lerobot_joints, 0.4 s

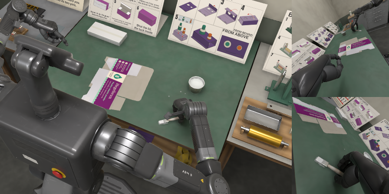R joints 15 54 -26 110 59 -57 -9, 422 -259 815, 0 0 -100, 78 63 0, 27, tips 15 26 124, 21 68 125, 4 68 125, -12 69 122, -28 71 109. L joints 47 52 -24 58 101 -93 -67, 485 407 919, -10 -24 -97, -44 88 -17, 0, tips 33 -78 95, 29 -110 122, 5 -40 64, -10 -37 59, -22 -38 55. Torso joints 311. Base. Camera -319 -427 1976, 54 24 -81, 42 -91 1
{"right_j1.pos": 15.4, "right_j2.pos": 53.5, "right_j3.pos": -26.3, "right_j4.pos": 110.0, "right_j5.pos": 59.0, "right_j6.pos": -57.4, "right_j7.pos": -8.8, "right_grip.pos": 29, "right_thumb_x.pos": 15.4, "right_thumb_y.pos": 25.5, "right_thumb_z.pos": 124.2, "right_index_x.pos": 21.2, "right_index_y.pos": 67.7, "right_index_z.pos": 125.4, "right_middle_x.pos": 4.3, "right_middle_y.pos": 68.0, "right_middle_z.pos": 125.2, "right_ring_x.pos": -12.2, "right_ring_y.pos": 68.7, "right_ring_z.pos": 121.8, "right_little_x.pos": -27.9, "right_little_y.pos": 71.1, "right_little_z.pos": 109.1, "left_j1.pos": 47.1, "left_j2.pos": 51.8, "left_j3.pos": -24.1, "left_j4.pos": 58.5, "left_j5.pos": 101.3, "left_j6.pos": -93.3, "left_j7.pos": -67.2, "left_grip.pos": 0, "left_thumb_x.pos": 32.9, "left_thumb_y.pos": -77.8, "left_thumb_z.pos": 94.6, "left_index_x.pos": 28.6, "left_index_y.pos": -110.0, "left_index_z.pos": 121.6, "left_middle_x.pos": 5.3, "left_middle_y.pos": -40.4, "left_middle_z.pos": 63.9, "left_ring_x.pos": -10.0, "left_ring_y.pos": -37.1, "left_ring_z.pos": 59.0, "left_little_x.pos": -21.8, "left_little_y.pos": -37.6, "left_little_z.pos": 54.6, "t1.pos": 311.3, "forward.pos": 0.0, "left.pos": 0.0, "turn_left.pos": 0.0}

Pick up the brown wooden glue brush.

{"right_j1.pos": 15.4, "right_j2.pos": 53.5, "right_j3.pos": -26.4, "right_j4.pos": 109.9, "right_j5.pos": 58.9, "right_j6.pos": -57.5, "right_j7.pos": -8.8, "right_grip.pos": 14, "right_thumb_x.pos": 15.4, "right_thumb_y.pos": 32.2, "right_thumb_z.pos": 124.2, "right_index_x.pos": 21.1, "right_index_y.pos": 58.5, "right_index_z.pos": 124.8, "right_middle_x.pos": 4.3, "right_middle_y.pos": 59.4, "right_middle_z.pos": 125.3, "right_ring_x.pos": -12.2, "right_ring_y.pos": 59.0, "right_ring_z.pos": 121.9, "right_little_x.pos": -28.0, "right_little_y.pos": 62.4, "right_little_z.pos": 109.1, "left_j1.pos": 47.1, "left_j2.pos": 51.8, "left_j3.pos": -24.1, "left_j4.pos": 58.5, "left_j5.pos": 101.2, "left_j6.pos": -93.3, "left_j7.pos": -67.2, "left_grip.pos": 0, "left_thumb_x.pos": 33.0, "left_thumb_y.pos": -77.7, "left_thumb_z.pos": 95.3, "left_index_x.pos": 28.6, "left_index_y.pos": -109.9, "left_index_z.pos": 121.6, "left_middle_x.pos": 5.4, "left_middle_y.pos": -40.6, "left_middle_z.pos": 63.8, "left_ring_x.pos": -10.1, "left_ring_y.pos": -37.2, "left_ring_z.pos": 58.8, "left_little_x.pos": -21.6, "left_little_y.pos": -37.6, "left_little_z.pos": 54.6, "t1.pos": 311.3, "forward.pos": 0.0, "left.pos": 0.0, "turn_left.pos": 0.0}
